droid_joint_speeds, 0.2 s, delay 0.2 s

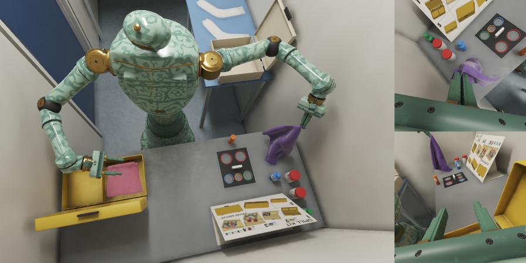R joints 54 54 -54 94 151 -72 -55, 473 -154 265, 0 93 -38, 100 1 1, 50. L joints 89 116 -77 84 138 -88 -57, 275 695 346, 52 -7 -85, -66 -67 -35, 2. Torso joints 383. Base. Camera 704 123 1304, -37 6 -93, 0 100 7

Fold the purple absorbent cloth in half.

[0.00, 0.00, 0.00, 0.00, 0.00, 0.00, 0.00, 0.54, -0.03, -0.09, 0.59, 0.12, 0.19, -0.12, 0.26, 1.00, 0.000, 0.000, 0.000, 0.00]
